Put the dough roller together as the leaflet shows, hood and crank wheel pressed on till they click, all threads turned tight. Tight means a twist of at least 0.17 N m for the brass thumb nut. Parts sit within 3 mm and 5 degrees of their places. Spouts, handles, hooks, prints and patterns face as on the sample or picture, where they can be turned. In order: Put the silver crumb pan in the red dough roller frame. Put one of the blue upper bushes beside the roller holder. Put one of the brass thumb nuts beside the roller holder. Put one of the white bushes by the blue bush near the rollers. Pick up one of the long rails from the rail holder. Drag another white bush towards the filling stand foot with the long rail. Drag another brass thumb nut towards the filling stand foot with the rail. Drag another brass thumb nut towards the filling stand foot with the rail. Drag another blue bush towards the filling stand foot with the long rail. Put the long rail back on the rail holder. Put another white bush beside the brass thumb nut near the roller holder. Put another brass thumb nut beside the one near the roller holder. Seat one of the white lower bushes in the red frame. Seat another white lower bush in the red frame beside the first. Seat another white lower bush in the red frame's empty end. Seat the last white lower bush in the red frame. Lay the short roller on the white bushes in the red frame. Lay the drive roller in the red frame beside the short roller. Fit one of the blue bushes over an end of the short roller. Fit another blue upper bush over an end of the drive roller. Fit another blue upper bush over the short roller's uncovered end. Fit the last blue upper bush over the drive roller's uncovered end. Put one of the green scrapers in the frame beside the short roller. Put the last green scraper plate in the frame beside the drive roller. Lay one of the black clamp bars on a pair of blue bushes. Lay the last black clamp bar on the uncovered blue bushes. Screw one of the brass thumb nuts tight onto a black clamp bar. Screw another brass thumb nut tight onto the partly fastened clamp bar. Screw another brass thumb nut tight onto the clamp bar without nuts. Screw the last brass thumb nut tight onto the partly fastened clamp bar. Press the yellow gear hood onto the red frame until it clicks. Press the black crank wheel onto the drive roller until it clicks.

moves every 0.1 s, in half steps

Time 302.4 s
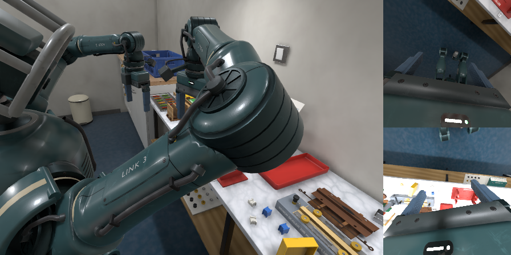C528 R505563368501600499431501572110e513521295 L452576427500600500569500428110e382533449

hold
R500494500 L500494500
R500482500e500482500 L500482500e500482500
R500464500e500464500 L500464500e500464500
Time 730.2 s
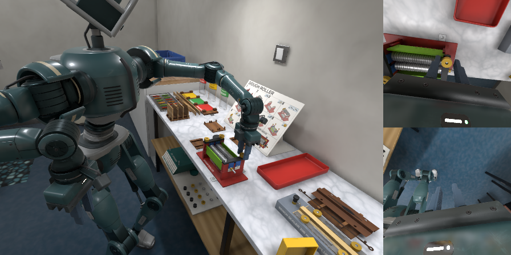C528 R439609332500600500484500401025e366554313 L556624421500600501542501409033e526556488

L500500500498388499500
L500500500500386500500
L500500500499384502500
L500500500499386502500e500494500
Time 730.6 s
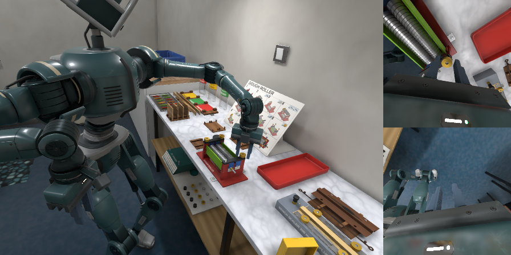C528 R439609332500600500484500401025e366554313 L556624421500600500595500469033e526556488

L500500500500386500500
L501498498500386500500
L500500500500388500500
L499500502500386500500
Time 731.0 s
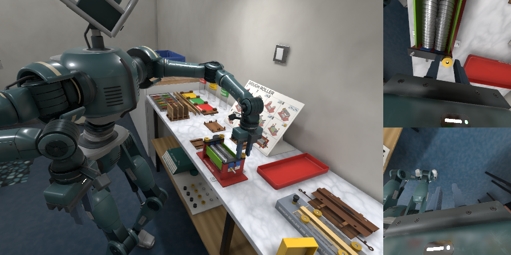C528 R439609332500600500484500401025e366554313 L556624421500600500587500549033e526556488

L500502500500386500500
L500500500500386500500
L500500500500386500500
L500500500500386500500e501492498
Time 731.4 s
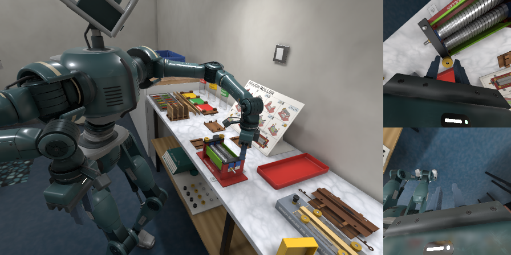C528 R439609332500600500484500401025e366554313 L556624421500600501524499597033e526556488

L500500500500386500500
L500500500500386500500
L500500500500386500500
L500500500500388500500
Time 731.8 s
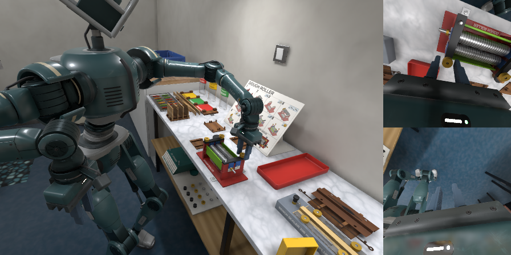C528 R439609332500600500484500401025e366555313 L556624421501600501445500583033e526555488

L500500500498390499500
L500500500498404499500
L500500500499424502467
L500500500499458502500
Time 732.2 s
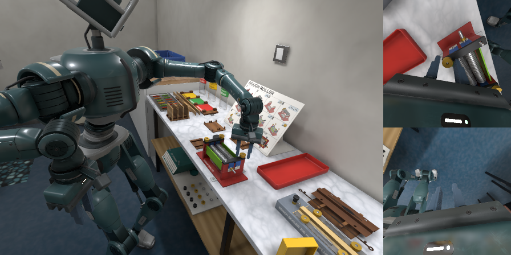C528 R439609332500600500484500401025e366555313 L556624421501600500404501529032e526555488

L500500500500486500500
hold
hold
hold
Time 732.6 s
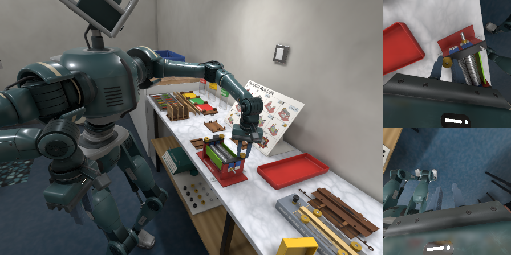C528 R439609332500600500484500401025e366555313 L556624421500600500403500523022e526555488

L502500501500526500500
L502500501500556500500
L502500501501584498500
L502500501501602498500e501494498
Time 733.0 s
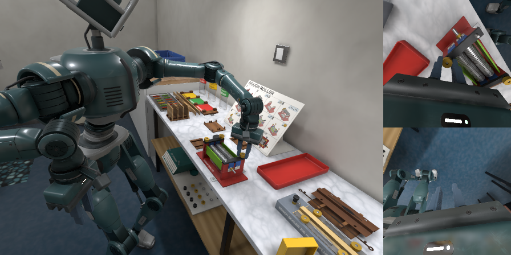C528 R439609332500600500484500401025e366555313 L556624421500600500422500563022e526555488

L502500501501612498500
L502500501501612498500
L502500501501612498500
L502500501501610498500
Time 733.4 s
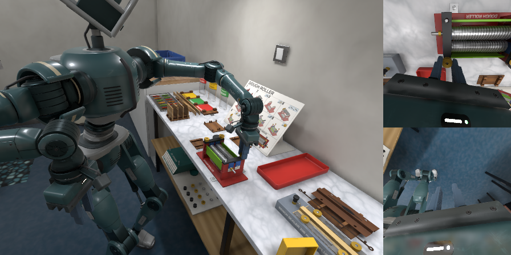C528 R439609332500600500484500401025e366554313 L556624421500600500492500600022e526555488

L502500501500610500500
L503500499500612500500
L503500499501612498500
L503500499501612498500
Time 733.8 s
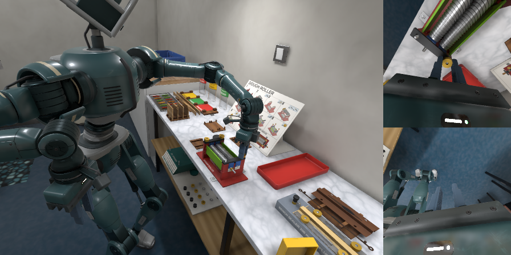C528 R439609333500600500484500401025e366554313 L556624421500600501566499575022e526556488

L503500499501610498500
L503500499500612500500
L503500499500612500500
L503500499501612498500
